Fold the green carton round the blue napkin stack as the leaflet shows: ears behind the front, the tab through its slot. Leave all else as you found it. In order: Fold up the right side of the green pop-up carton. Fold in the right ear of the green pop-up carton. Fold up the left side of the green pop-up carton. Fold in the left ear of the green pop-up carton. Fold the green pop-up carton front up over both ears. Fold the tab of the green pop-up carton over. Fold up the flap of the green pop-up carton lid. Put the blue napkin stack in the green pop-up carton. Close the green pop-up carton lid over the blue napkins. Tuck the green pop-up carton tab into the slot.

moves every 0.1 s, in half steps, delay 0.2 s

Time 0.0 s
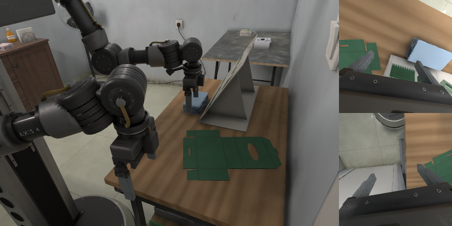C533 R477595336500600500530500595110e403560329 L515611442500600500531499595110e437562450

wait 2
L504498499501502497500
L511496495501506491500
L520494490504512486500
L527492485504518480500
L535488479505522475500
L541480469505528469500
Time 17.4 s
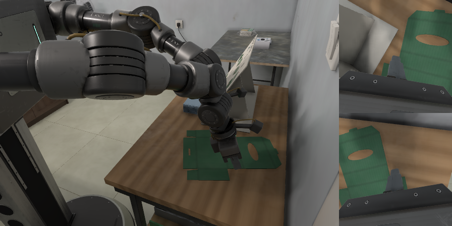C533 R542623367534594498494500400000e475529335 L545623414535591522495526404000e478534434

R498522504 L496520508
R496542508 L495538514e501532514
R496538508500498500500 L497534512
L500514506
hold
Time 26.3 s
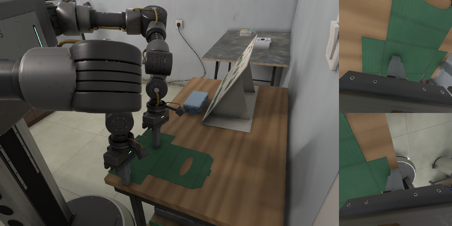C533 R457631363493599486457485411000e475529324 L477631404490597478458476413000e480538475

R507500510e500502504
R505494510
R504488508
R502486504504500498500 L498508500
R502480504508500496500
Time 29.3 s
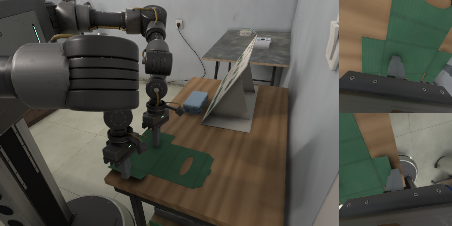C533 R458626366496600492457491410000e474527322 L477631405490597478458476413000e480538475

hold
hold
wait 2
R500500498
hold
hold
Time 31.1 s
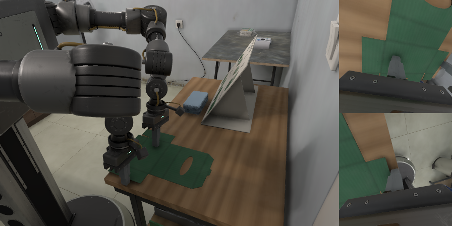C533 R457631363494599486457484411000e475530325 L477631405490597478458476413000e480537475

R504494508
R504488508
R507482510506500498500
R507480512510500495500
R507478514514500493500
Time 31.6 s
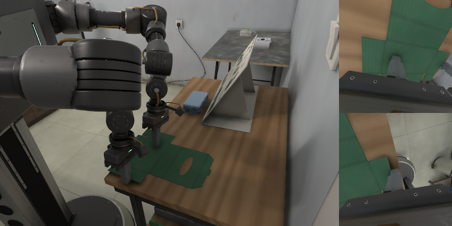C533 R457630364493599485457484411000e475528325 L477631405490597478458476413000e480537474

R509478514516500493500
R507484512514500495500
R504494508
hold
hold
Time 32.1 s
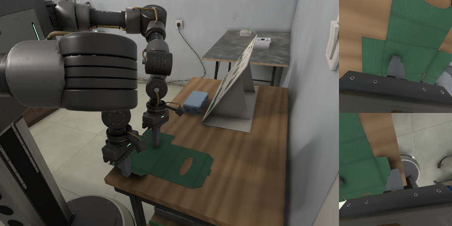C533 R458625366497600495457494410000e474526319 L477631405490597478458476413000e480537475

R507492512510500493500
R511484521519500489500
R516484531521500489500
R518492537520500493500
R520502539516500493500
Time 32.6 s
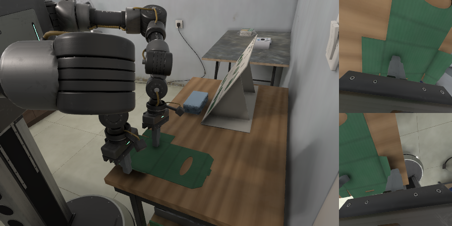C533 R459623368501600501456502410000e474525316 L477631405490597478458476413000e480537475

R520510537514500493500
R518516533510500495500
R513522527506500498500
R511526521504500498500
R509526518
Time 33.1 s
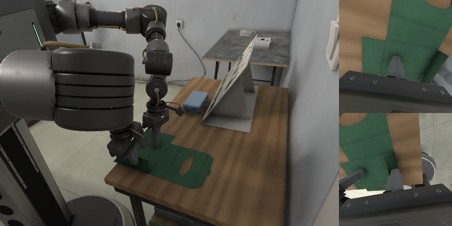C533 R464624378507599515457516411000e473530315 L477631405490597478458476413000e480537475

R507522512e503512510
R504514506
R498508504
R494506506
R492506506
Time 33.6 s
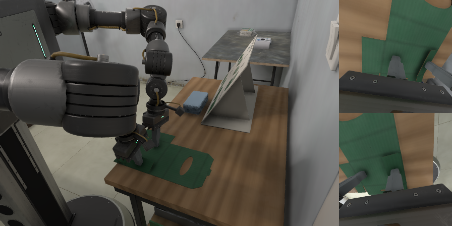C533 R465629381508598516457518411000e474533317 L477631405490597478458476413000e480538475

R488504509
R486504509
R486504509
R486504507
R486502507 L502508498500498500500
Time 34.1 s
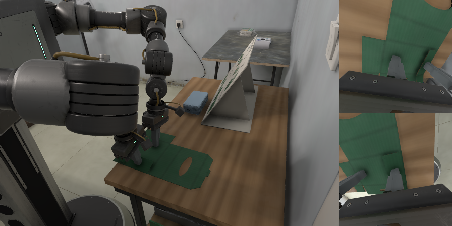C533 R464629382509598516457518412000e474533319 L477631405489597478458476413000e480538475

R488488501494500502500
R490472493490500501500
R487460477486500499500
R482458459482500497500
R477472447480500495500
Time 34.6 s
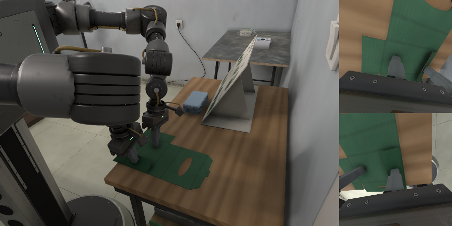C533 R461626382509599511457514411000e475528323 L477631405489597478458476413000e480538475

R471494445482502495500
R456520468490502497500
R444540499500500498500
R439542527508498496500e499546560
R444534545514498491500e498544570
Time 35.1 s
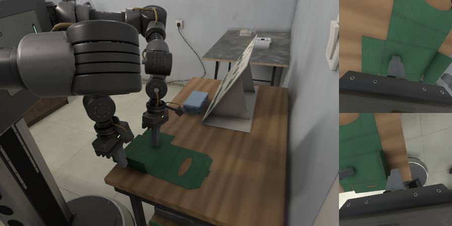C533 R452623372513599499456505410000e475528330 L477631405489597478458476412000e480538475

R467518552
R489508551
R514500543
R528500537
R540500530
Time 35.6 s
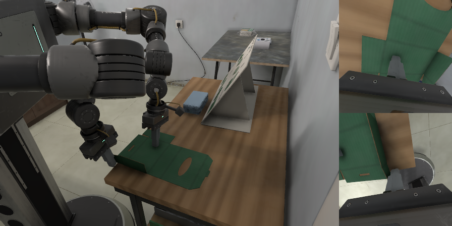C533 R443629383517598505458512410000e473534345 L477631405489597478458476412000e480538474

R545500522
R549498514
R548500506
R539500486
R528500468
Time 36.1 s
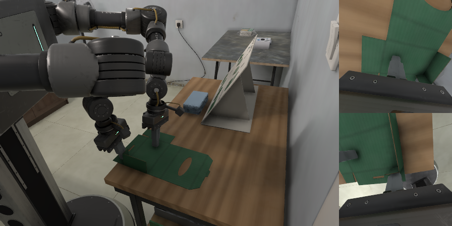C533 R454629389516599505458512410000e474533341 L477631404489597478458476412000e480538475

R515500473
R505502490
hold
hold
hold
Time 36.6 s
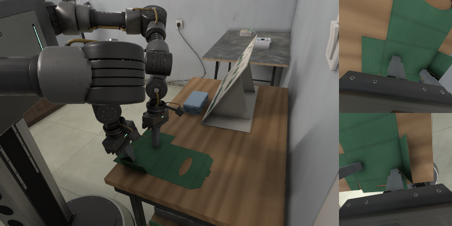C533 R459629385517598506458512410000e475532335 L477631404490597478458476412000e480538475

hold
R514500497510500503500
R530500494518500507500
R540500490522500509500
R536502492522500507500
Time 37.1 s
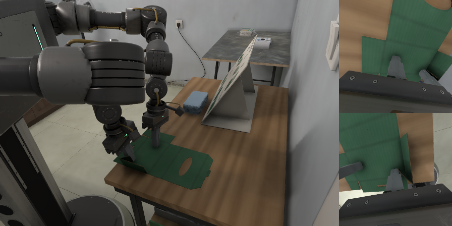C533 R459629385516598508458514410000e475533333 L477631404490597478458475412000e480538475

R522510497514500503500 L500502500
R510518499e495516480 L502496506502500498500
R502516500e500506496 L511488527514500493500
L525482553525502487500
L533488562531502484500
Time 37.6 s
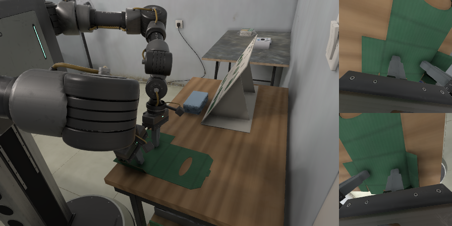C533 R466631384511597521457524413000e473536315 L477631405490597480458478412000e481536474

L536500568533502482500
L538506570535500482500
L535508566533500484500
L522510539522500491500
L509512512
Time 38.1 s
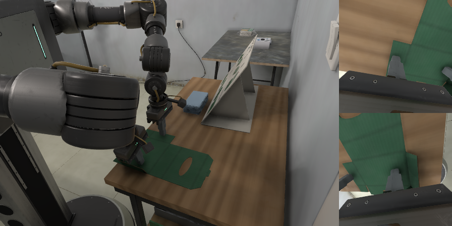C533 R466631384511597521457524413000e473536316 L485629422504600508456509411000e482529468

L500512500
L498508496
L496504492
L493502486
L493502486
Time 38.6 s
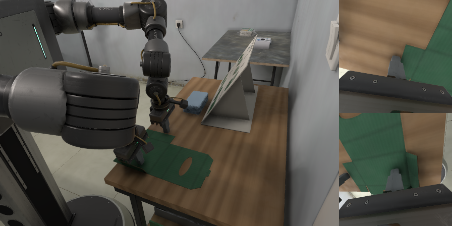C533 R466631384511597521457524413000e473536316 L487631425507599514456516411000e482530465

L498500492e501494488
L498494492
R500508500 L498488492
L498482492494500502500
L495480488490500505500
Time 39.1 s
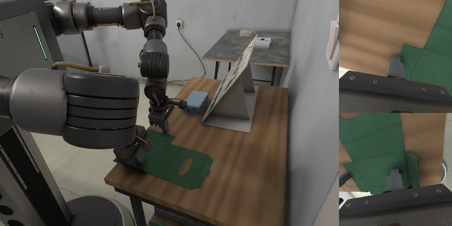C533 R466631384511597521457524413000e473536316 L486631424507599515456517412000e482529464

L493478484486500507500
L493480484484500507500
L495488486488500507500
hold
hold
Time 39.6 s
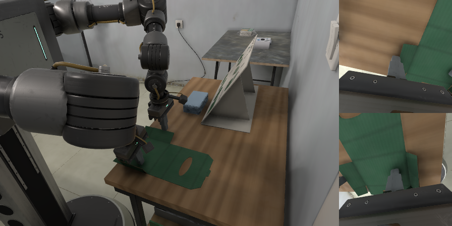C533 R466631384511597521457524413000e473536316 L486626423504600508456509411000e482526469

L500502494496500500500
hold
hold
L493492484488500507500
L489484475479500511500
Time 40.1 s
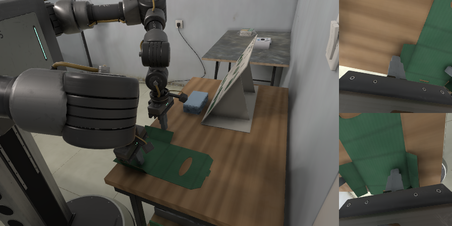C533 R466631384511597521457524413000e473536316 L485625422503600505456506411000e482526470

L484486465477500511500
L480494459482500509500
L480502459486500507500
L482510461486500507500
L484518469488500505500
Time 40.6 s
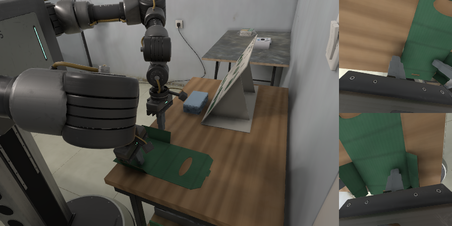C533 R466631384511597521457524413000e473536316 L482622415495600491456490411000e481527475

L487522473492498504500
L489526477
L493526480
L495522488
L498516494
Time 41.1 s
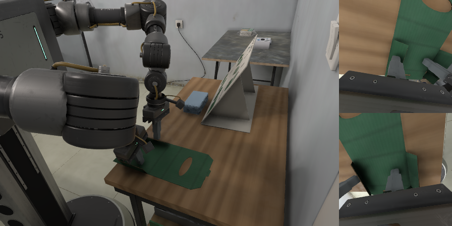C533 R466631384511597521457524413000e473536316 L478627408492599485457483411000e481533473

L496510498
L492508502
L490506505
L486506507
L486506507
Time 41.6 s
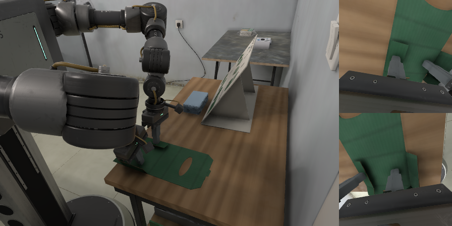C533 R466631384511597521457524413000e473536316 L478629407493599484457483411000e481535473

L484506507
R502508500500502500500 L484506507
L486502509
L493490510504502498500
L501474514506502492500
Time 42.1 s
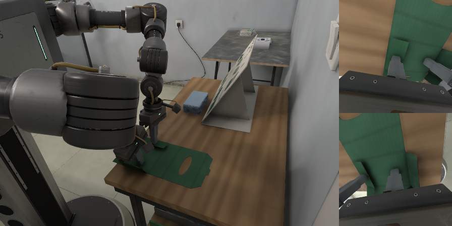C533 R466631384511597522457524413000e473536316 L475630408493598484457483411000e481535474

L511460525507500486500
L520456539509498484500
L527472551507498484500e497460522
L525494557505500484500
L501520556
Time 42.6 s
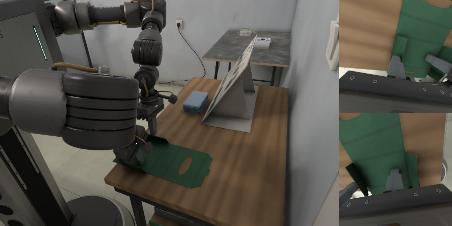C533 R466631384511597522457524413000e473537316 L477622414503599490456492411000e481527477

L468540548498500498500
L442544533490500505500
L433532517486500507500
L442518497490500505500
L455508478
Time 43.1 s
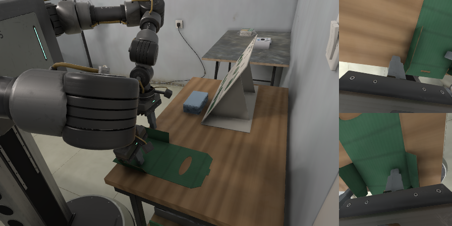C533 R466631384511597522457524413000e473536316 L471628426507599487456491411000e477534489

L472502461
L486500453
L499500450
L508500452
L516500455e508496460
